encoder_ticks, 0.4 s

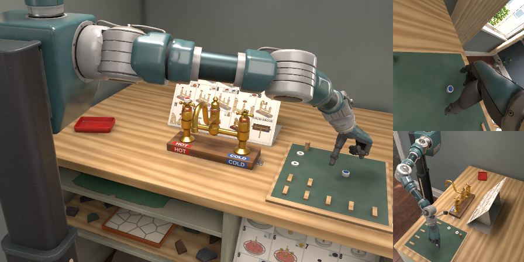R joints 65 82 -96 61 69 -33 53, 445 -712 928, -1 0 -100, 60 -80 -1, 71, tips 15 -12 123, 15 104 124, 6 43 74, -10 40 66, -22 39 59. Torso joints 805. Base. Camera -636 -498 1512, 87 22 -45, 25 -97 2
2792,2982,951,2746,2837,1671,2649,71,15,-12,123,15,104,124,6,43,74,-10,40,66,-22,39,59,805,0,0,2048

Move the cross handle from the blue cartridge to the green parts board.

2839,3058,1002,2958,2703,1528,2777,44,15,10,124,15,91,126,6,43,74,-10,40,66,-21,39,59,805,0,0,2048
